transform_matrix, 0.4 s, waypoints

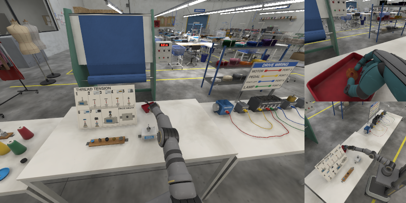R 788 -158 12, 63 31 -71, 45 -90 0, 12, tips 15 22 91, 15 55 92, 5 37 58. Base. Camera 22 126 636, 76 -30 -57, -37 -93 0
matrix: 0.632 0.446 0.634 0.788 0.317 -0.895 0.313 -0.158 0.707 0.003 -0.707 0.012; gripper: 0.012; thumb: 0.015 0.022 0.091; index: 0.015 0.055 0.092; middle: 0.005 0.037 0.058
base: 0.000 0.000 0.000

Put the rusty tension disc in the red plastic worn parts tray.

gripper: 0.014; thumb: 0.015 0.020 0.091; index: 0.015 0.057 0.092; middle: 0.005 0.037 0.059
